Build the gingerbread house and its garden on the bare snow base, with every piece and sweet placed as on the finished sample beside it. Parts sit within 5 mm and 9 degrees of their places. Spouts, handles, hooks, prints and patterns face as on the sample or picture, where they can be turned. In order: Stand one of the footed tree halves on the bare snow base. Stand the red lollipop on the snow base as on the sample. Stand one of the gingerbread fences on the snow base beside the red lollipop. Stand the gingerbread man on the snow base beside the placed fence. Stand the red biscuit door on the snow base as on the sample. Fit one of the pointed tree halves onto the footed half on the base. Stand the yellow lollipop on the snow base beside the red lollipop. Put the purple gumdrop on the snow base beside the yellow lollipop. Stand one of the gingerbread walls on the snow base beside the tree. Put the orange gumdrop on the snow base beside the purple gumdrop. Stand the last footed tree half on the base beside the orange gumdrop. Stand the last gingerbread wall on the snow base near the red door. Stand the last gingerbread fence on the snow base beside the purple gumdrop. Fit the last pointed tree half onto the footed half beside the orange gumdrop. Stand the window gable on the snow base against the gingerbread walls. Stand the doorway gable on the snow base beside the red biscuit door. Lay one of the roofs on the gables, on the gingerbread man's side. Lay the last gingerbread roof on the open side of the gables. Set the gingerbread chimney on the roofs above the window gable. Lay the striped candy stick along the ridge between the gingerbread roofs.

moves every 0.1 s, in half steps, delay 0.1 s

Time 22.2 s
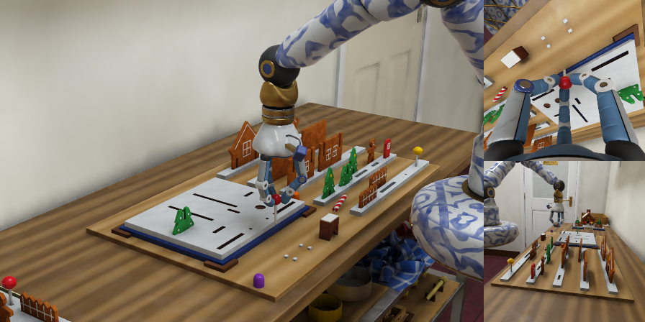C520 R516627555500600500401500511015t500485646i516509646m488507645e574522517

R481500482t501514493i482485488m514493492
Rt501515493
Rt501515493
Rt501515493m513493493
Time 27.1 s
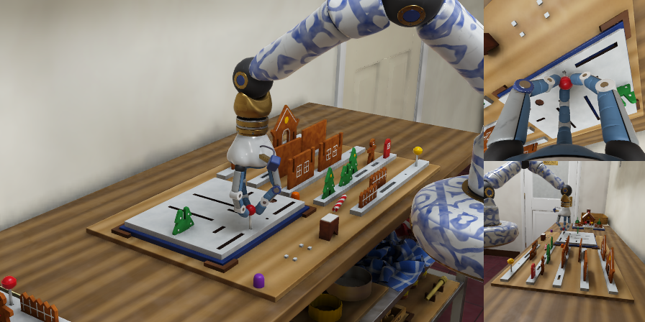C520 R506633558500600497400500508018t500484645i517510646m487508645e565529521

Rt500499499i501500499m499501499
Rt500498500i501501500m499501500
Rt500498500i502501500m498501500
Rt500498500m498501500
Rt500498500m498501500
Rt500497501i500500501m497502501
Rt500497501i500500501m496502502
Rt500497501m496502502
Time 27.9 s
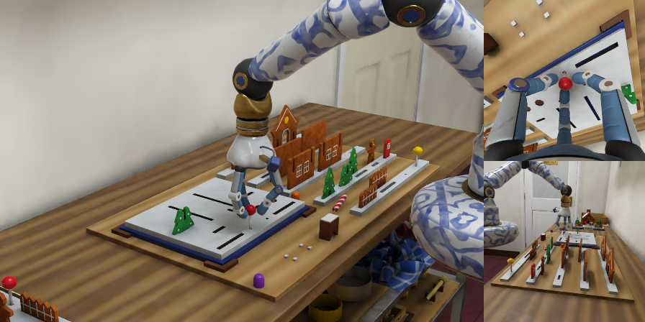C520 R506634558500600497400500508026t500479646i520512646m483510645e564529521

hold
R500498500i501500500
R500488500503500500500
R499476499m499500500
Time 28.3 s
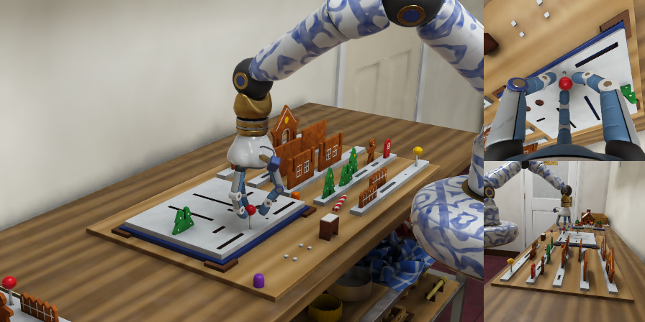C520 R506633558500600498400500508030t500477646i520512646m480512646e565528521

R499470496504500499500e513494488
R500470497e512496486
R500482497e506498492
Re501498499
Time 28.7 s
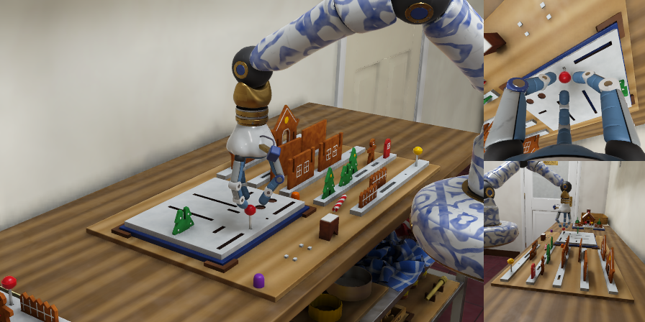C520 R506627558500600500400500508031t500477646i521512646m480512646e567527519

hold
Rt500502500i498499500m502499500
Rt500507500i493496500m507496500
Ri494497500m505497500
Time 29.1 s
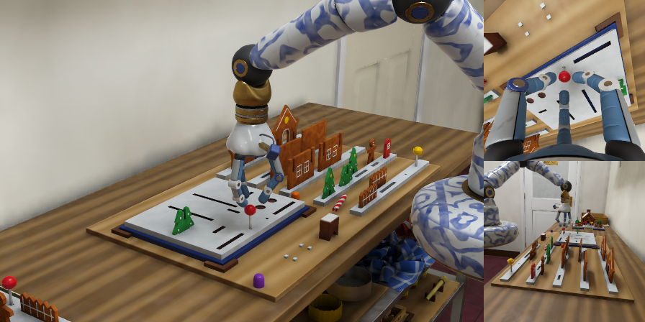C520 R506627558500600500400500508026t500479646i519511646m481511647e567527519

Rt500505498i493496497m508496497
Rt500501500i499499500m502499500
Rt500503501i497498501m503498501
Rt500502501
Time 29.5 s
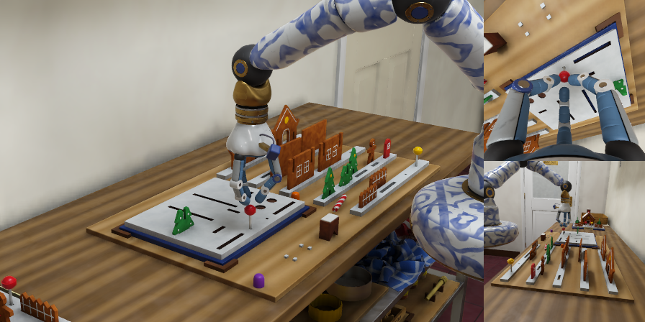C520 R506627558500600500400500508015t500484646i514508646m487508646e567527519

Rt500503500i497498500m503498500
Rt500508496i490494494m511494494
Rt500502500i499500500m501500500
Rt500503498i495497497m506497497
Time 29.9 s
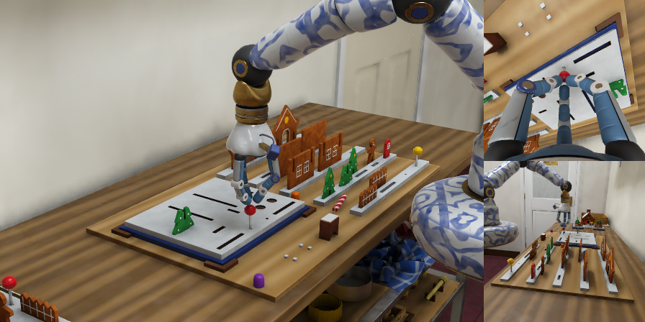C520 R506627558500600500400500508001t500490644i508504644m493504644e567527519

R500504500t500506497i490495495m510494494
R500510500t500498502i502502502m497502502
R500514500i504503503
R500514500t500497502
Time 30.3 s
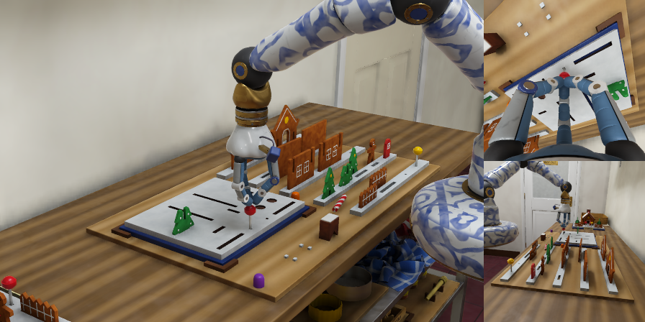C520 R506629558500600500400500508004t500489646i509505646m492505646e566528519

R500512500
R501514501
Rm499501500
hold
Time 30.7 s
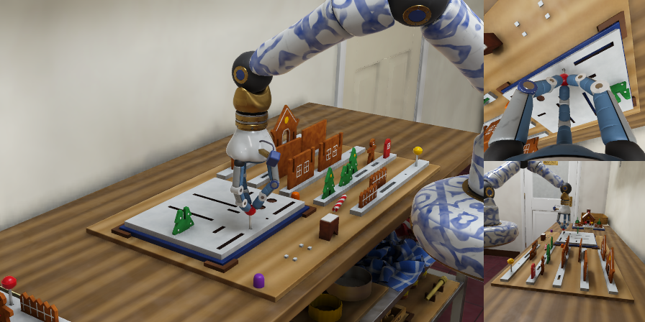C520 R506630558500600500400500508009t500488646i511507647m489507646e566528519

Rt500499501m499500500
hold
Rt500498501
hold
R500502500
R500484500i499499500m500499500
R501468501t500495501i502501500m497501500
R512464508501502501500t500490500i508504500m492504500
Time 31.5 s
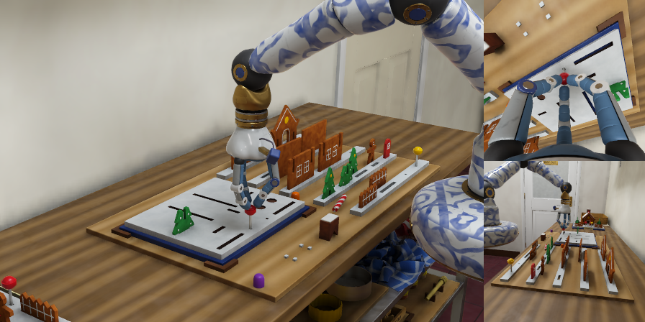C520 R506627558500600500400500508011t500486647i511507647m488506646e567527520

R526474517500506500500t500488500i511506500m489507500
R548488532500512500500
R569498548501518499500e524474508
R583504554501520499500m498501500e524474511
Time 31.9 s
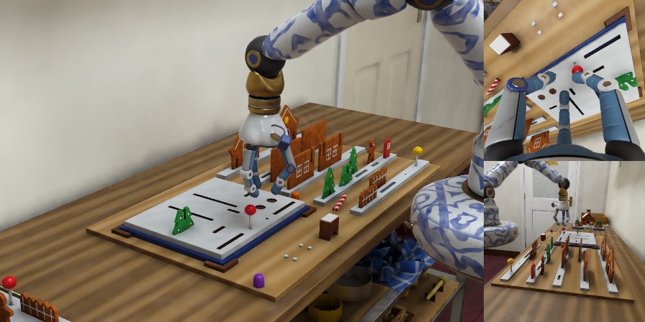C520 R516624564500600500401500517034t500474647i521512647m478513646e572521521

R585508557500520500500e522472518
R587510559500522500500e519474523
R587510559501522499500e515478525
R587512559501520499500e512482527
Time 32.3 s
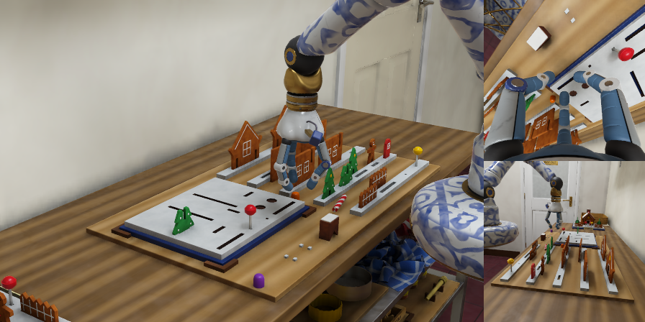C520 R534626576499600500405499532035t500474647i522513647m478513646e577515526

R587514559500520497500
R587518559500522497500
R585518557501522499500
R585520557501520499500
